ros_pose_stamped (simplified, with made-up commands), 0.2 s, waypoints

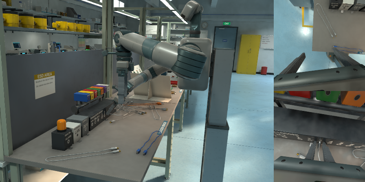R 648 -170 850, 56 -2 -83, -2 -100 0, 27. L 334 499 1148, 0 0 -100, 20 -98 0, 128. Base. Camera 20 1524 1405, 23 -95 -21, -97 -24 4
right_pose: {position: {x: 0.6480, y: -0.1703, z: 0.8500}, orientation: {x: 0.956, y: -0.010, z: 0.294, w: 0.005}}
right_gripper: {position: 0.0267}
left_pose: {position: {x: 0.3340, y: 0.4993, z: 1.1479}, orientation: {x: 0.995, y: 0.099, z: -0.001, w: 0.001}}
left_gripper: {position: 0.1280}
base: {forward: 0.0000, left: 0.0000, turn_left: 0.000}

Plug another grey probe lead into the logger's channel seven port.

right_pose: {position: {x: 0.6226, y: -0.1696, z: 0.8763}, orientation: {x: 0.956, y: -0.010, z: 0.293, w: 0.005}}
left_pose: {position: {x: 0.3342, y: 0.4989, z: 1.1480}, orientation: {x: 0.996, y: 0.095, z: 0.002, w: 0.001}}
base: {forward: -0.0002, left: 0.0000, turn_left: 0.000}
